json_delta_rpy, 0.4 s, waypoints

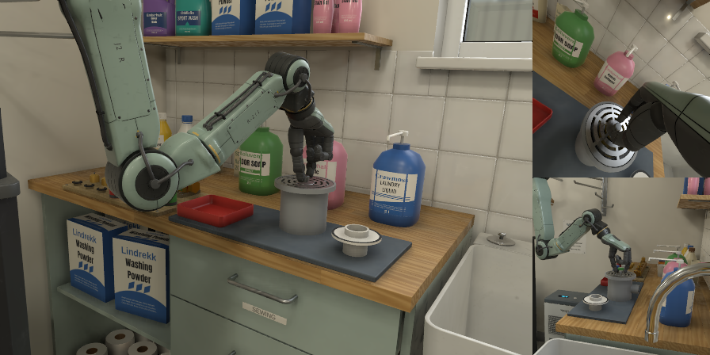R 563 11 1048, 6 1 -100, 97 25 6, 10, tips 20 35 149, 21 77 150, 8 53 90, -14 48 80. Camera -179 -670 1265, 65 72 -23, 75 -66 4

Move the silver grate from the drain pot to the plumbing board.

{"arm": {"position": {"x": -0.4, "y": 0.2, "z": -2.8}, "rotation": {"roll": 0.1, "pitch": -0.1, "yaw": 0.0}, "grip": 0.00, "thumb": {"thumb_x": 0.1, "thumb_y": 7.9, "thumb_z": -0.4}, "index": {"index_x": 0.8, "index_y": -6.7, "index_z": -0.2}, "middle": {"middle_x": -0.1, "middle_y": 0.1, "middle_z": -0.3}, "ring": {"ring_x": 0.0, "ring_y": 0.0, "ring_z": -0.8}}}
